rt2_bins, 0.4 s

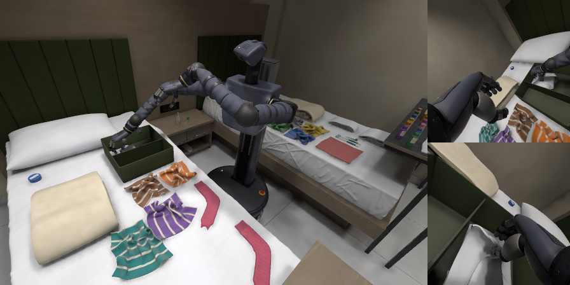R 576 -570 643, 20 -4 -98, 95 -22 20, 20, tips 15 30 124, 22 65 126, 4 64 125, -13 64 122, -28 66 110. L 456 -237 1031, 19 -17 -97, -72 65 -25, 43, tips 15 -18 124, 21 -75 126, 4 -76 125, -13 -76 122, -27 -78 110. Base. Camera 1055 478 1437, -68 -47 -56, -60 79 7

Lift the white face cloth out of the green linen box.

0 127 128 132 128 128 128 194 128 130 128 128 126 129 128 126 128 128 128 128 128 129 128 128 128 128 128 128 128 142 128 128 128 128 128 128 128 128 128 128 128 128 128 128 128 128 128 128
